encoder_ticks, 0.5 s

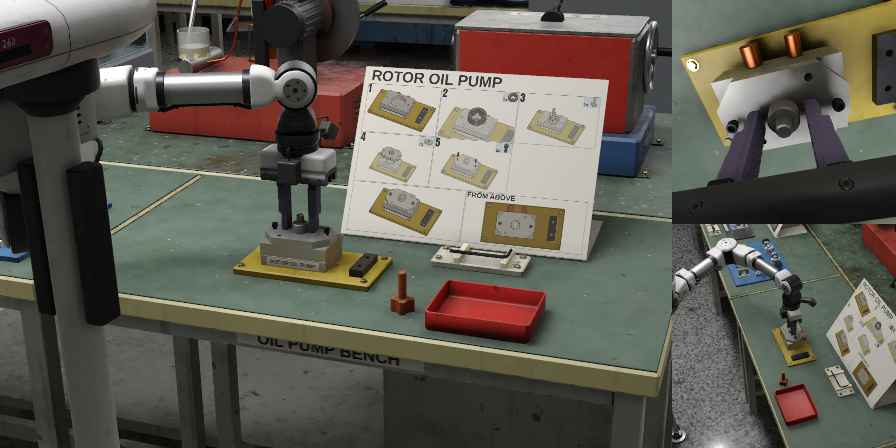R joints -44 96 88 104 83 90 113, 728 -76 928, -1 0 -100, 10 -99 0, 36. Torso joints 626. Base. Camera -720 -910 1552, 83 44 -35, 46 -89 -2
1552,3143,3053,3236,2996,3075,3337,36,626,0,0,2048

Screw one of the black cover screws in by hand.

1548,3170,3021,3222,2961,3104,3349,33,626,0,0,2048
